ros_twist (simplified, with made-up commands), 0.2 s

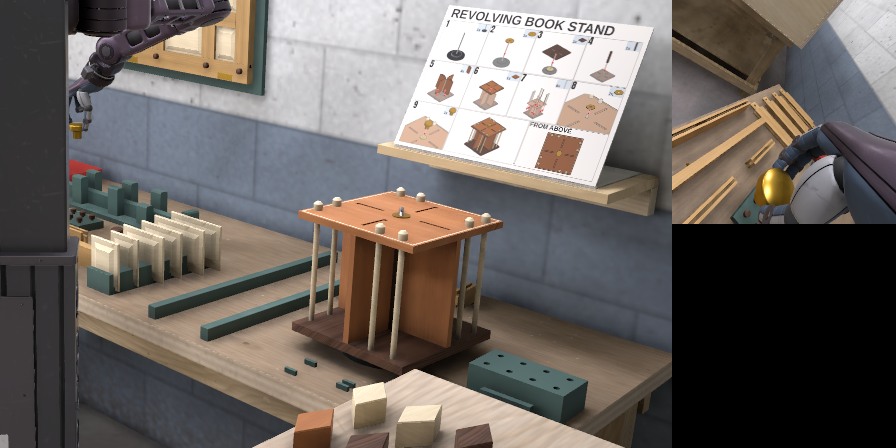R 522 -103 269, 0 0 -100, 65 76 0, 30, tips 12 16 104, 20 59 105, 5 59 105, -9 36 47, -18 35 43. Base. Camera -1729 -212 696, 94 -20 -27, -19 -98 6

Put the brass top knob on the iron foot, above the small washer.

twist: {linear: {x: -0.002, y: 0.002, z: 0.095}, angular: {x: 0.00, y: 0.00, z: 0.00}}
gripper: {position: 0.015}
thumb: {thumb_x: 0.000, thumb_y: 0.000, thumb_z: 0.000}
index: {index_x: 0.000, index_y: 0.000, index_z: 0.000}
middle: {middle_x: 0.000, middle_y: 0.000, middle_z: 0.000}
ring: {ring_x: 0.000, ring_y: 0.000, ring_z: 0.000}
little: {little_x: 0.000, little_y: 0.000, little_z: 0.000}
cmd_vel: {linear: {x: 0.000, y: 0.000}, angular: {z: 0.00}}
